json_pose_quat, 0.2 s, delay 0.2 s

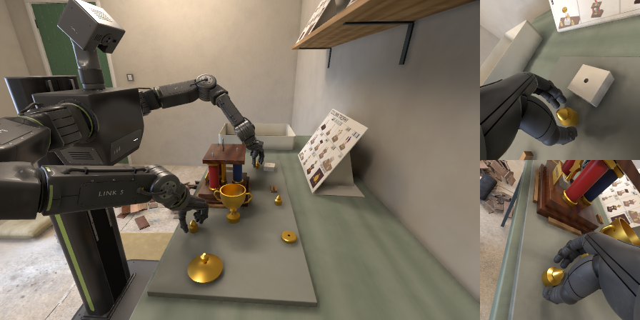R 400 -207 38, -1 0 -100, 51 86 -1, 38, tips 13 14 105, 20 64 105, 5 64 105, -8 34 55, -18 33 50. L 587 248 38, -1 0 -100, -51 -86 0, 37, tips 13 -14 104, 20 -64 105, 5 -64 105, -8 -33 56, -18 -32 50. Base. Camera 567 -709 440, -6 93 -37, 100 6 0
{"right": {"position": [0.400, -0.207, 0.038], "rotation": [0.004, -0.262, -0.965, 0.003], "gripper": 0.038, "thumb": [0.013, 0.014, 0.105], "index": [0.020, 0.064, 0.105], "middle": [0.005, 0.064, 0.105], "ring": [-0.008, 0.034, 0.055], "little": [-0.018, 0.033, 0.050]}, "left": {"position": [0.587, 0.248, 0.038], "rotation": [0.001, 0.965, -0.263, -0.003], "gripper": 0.037, "thumb": [0.013, -0.014, 0.104], "index": [0.020, -0.064, 0.105], "middle": [0.005, -0.064, 0.105], "ring": [-0.008, -0.033, 0.056], "little": [-0.018, -0.032, 0.050]}, "base": [0.000, 0.000, 0.000]}

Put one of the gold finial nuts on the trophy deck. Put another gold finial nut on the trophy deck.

{"right": {"position": [0.400, -0.207, 0.029], "rotation": [0.003, -0.262, -0.965, 0.003], "gripper": 0.022, "thumb": [0.013, 0.022, 0.105], "index": [0.020, 0.056, 0.105], "middle": [0.005, 0.056, 0.105], "little": [-0.018, 0.033, 0.049]}, "left": {"position": [0.587, 0.248, 0.028], "gripper": 0.024, "thumb": [0.013, -0.019, 0.104], "index": [0.020, -0.055, 0.105], "middle": [0.005, -0.056, 0.105], "ring": [-0.009, -0.033, 0.056], "little": [-0.017, -0.032, 0.050]}}
